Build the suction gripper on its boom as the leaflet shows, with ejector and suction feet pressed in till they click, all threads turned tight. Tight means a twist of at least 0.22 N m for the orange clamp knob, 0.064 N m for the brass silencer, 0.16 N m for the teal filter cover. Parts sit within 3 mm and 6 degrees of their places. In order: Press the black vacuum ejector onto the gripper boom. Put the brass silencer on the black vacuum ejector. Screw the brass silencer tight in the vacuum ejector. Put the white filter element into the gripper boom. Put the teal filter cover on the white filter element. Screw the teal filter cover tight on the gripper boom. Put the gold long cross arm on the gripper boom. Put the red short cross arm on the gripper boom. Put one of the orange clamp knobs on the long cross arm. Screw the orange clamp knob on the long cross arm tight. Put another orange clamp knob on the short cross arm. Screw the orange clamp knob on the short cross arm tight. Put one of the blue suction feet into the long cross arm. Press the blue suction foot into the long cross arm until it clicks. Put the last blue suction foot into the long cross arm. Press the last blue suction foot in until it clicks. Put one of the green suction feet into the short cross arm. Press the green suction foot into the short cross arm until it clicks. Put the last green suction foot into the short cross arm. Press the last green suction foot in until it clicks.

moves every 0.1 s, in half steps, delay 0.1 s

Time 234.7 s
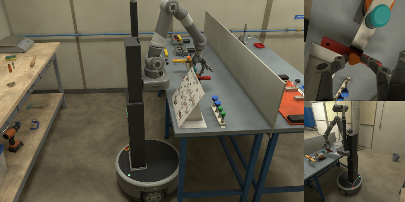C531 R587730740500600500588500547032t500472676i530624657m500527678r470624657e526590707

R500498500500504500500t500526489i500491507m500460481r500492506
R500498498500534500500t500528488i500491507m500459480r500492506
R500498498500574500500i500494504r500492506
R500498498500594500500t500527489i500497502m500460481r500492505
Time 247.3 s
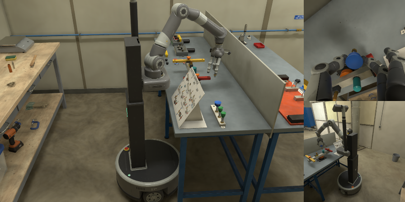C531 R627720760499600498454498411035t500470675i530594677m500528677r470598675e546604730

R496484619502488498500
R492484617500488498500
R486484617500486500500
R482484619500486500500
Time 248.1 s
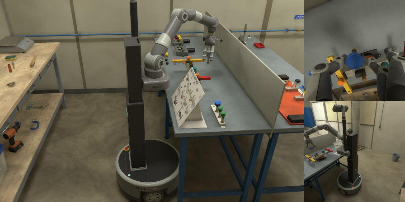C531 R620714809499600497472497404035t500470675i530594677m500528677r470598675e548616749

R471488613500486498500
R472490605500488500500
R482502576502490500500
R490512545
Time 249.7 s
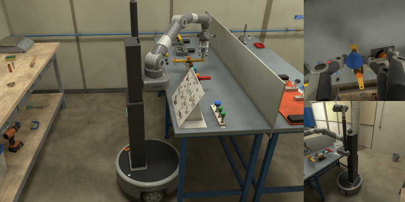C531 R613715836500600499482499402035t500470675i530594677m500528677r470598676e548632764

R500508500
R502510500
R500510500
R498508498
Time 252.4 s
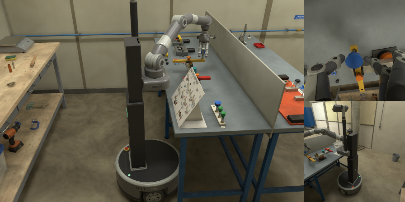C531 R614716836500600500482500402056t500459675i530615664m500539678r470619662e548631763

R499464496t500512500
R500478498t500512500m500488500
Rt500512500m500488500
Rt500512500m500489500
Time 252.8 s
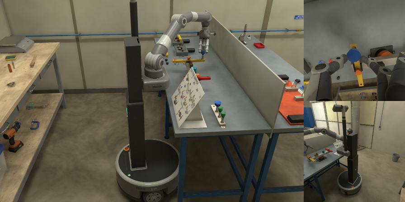C531 R613710836500600500482500402034t500470676i530625657m500527678r470624657e548630762

Rt500501500m500498500
Rt500505499i500498502m500493498r500497503
Rt500502500i500499500m500499500r500501500
Rt500504499i500499501m500494499r500499501
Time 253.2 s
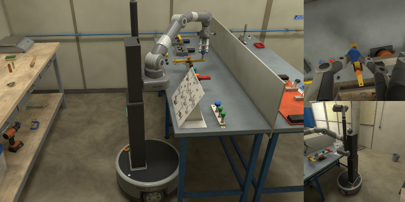C531 R613710836500600500482500402017t500478676i530624657m500519678r470624657e548630763

Rt500502500i500501498m500499501r500501499
R500504500i500503497m500498500
R500510500t500505499i500500499m500493498r500496504
R500514500t500499500i500504496m500499500r500501500
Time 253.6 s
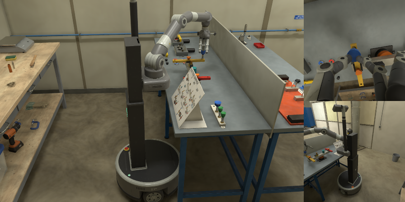C531 R614710836500600500482500402010t500481675i530621660m500515678r470624657e548630763

R498514498t500503499i500503497m500495498r500498502
R499518496t500506498i500501500m500491497r500496503
R500522498t500508498i500496503m500489496r500493506
R500522498i500493505r500492506
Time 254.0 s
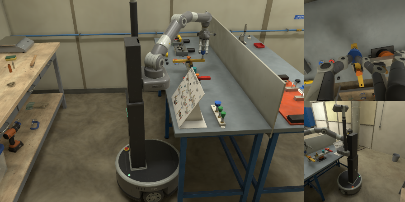C531 R613711836501600501483501402001t500484674i530619662m500509676r470622660e548629762

Rt500497503i500507494m500509503r500505495
Rt500496503r500508493
Rt500495504
Rm500505502
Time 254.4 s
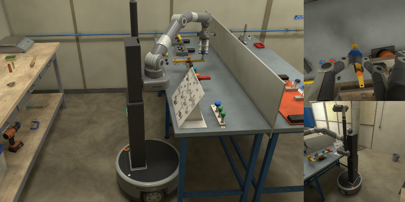C531 R613712836501600502482502402002t500486674i530623659m500511676r470623658e548629762

Rt500495504m500505502
R501518496
R501496496t500494503m500505502
R500474490496498501500t500489503m500508502
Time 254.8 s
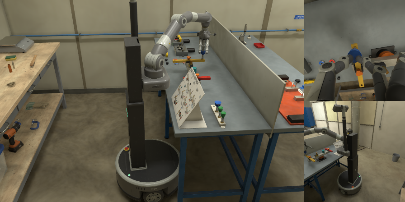C531 R613711836500600501482501402009t500483677i530624657m500515678r470625657e548629762

R499466461498492502500t500483501m500513500
R498472424500486500500t500481499m500518500
R499494396500482500500t500482498m500519499
R499512386498478500500
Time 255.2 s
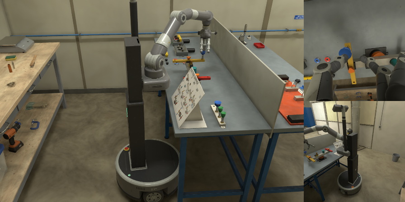C531 R613706821500600501492501400045t500465677i530624657m500533679r470625657e545617753

R499522384498478500500t500494499
R499520384498478502500m500502500
R500518382498480502500
R499520384500480500500
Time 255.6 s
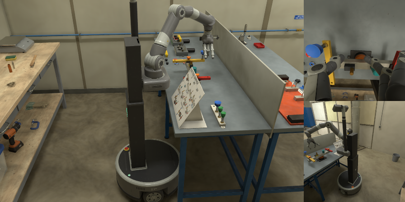C531 R613711795500600500509500400057t500459676i530624657m500539678r470625657e541605738

R498520384500480500500
R498518384498480502500
R499518384498482502500
R499518384498482500500
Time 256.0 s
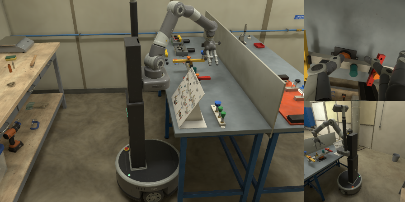C531 R613715773500600501523501403057t500459676i530624657m500539678r470625657e539600729

R499516384498482500500
R499516384498484502500
R500518382498484502500
R500518382498484500500
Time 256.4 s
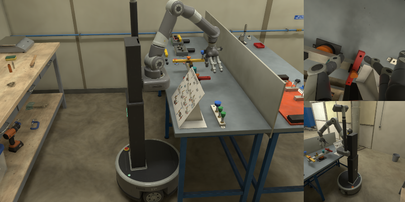C531 R613719747500600500536500407057t500459676i530624657m500539678r470625657e536596718

R498518384500484500500
R499518384500484500500
R499518384498484500500
R499516384498484500500
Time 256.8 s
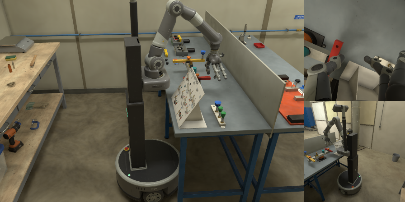C531 R613723718500600500549500413057t500459676i530624657m500539678r470625657e535593708

R499516384498482500500
R499518384498482500500
R500520382500484502500
R500518382500484500500
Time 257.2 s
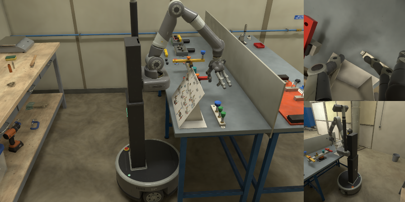C531 R612727692500600501561501421057t500459676i530624657m500539678r470625657e538594700

R499516384498484500500
R498516384498484500500
R499518386498484500500
R498518394498484500500
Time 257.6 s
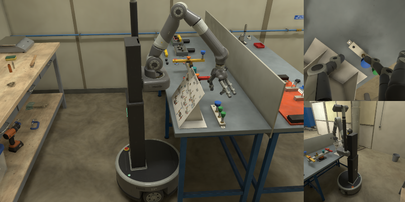C531 R612731669500600500569500428057t500459676i530624657m500539678r470625657e542596694

R499518420500488500500
R499518451500494500500
R500512480
R501504496
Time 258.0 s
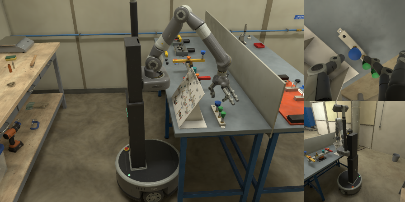C531 R612735654499600501575501434057t500459676i530624657m500539678r470625657e547599687

hold
hold
R500516500
R498532500
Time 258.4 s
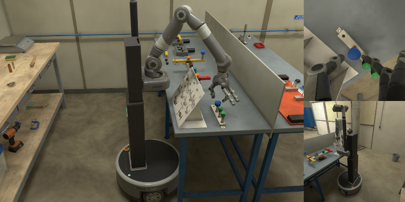C531 R612736653500600500575500434057t500459676i530624657m500539678r470625657e548599687

R498538500
R500536500
R500532502
R500528502498500498500t500505500m500496500
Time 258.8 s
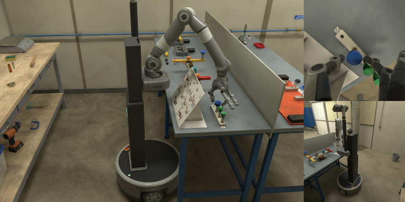C531 R612744654500600500575501433057t500459676i530624657m500539678r470625657e553603685

R500516500t500512500m500488500
Rt500512500m500488500
R500498498500500500500t500504500m500497500
Rt500507498i500499501m500491497r500497502
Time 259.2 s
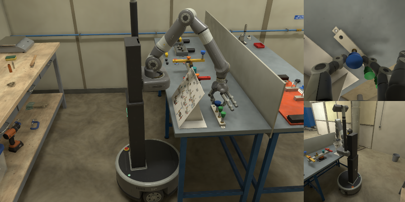C531 R612746654500600500575499434039t500468676i530624657m500530678r470625657e554603685

R500500500t500515495i500496504m500477492r500493506
Rt500523492i500492507m500465486r500493506
Rt500523492i500491507m500465486r500492506
Rt500524492i500492506m500465486r500492506
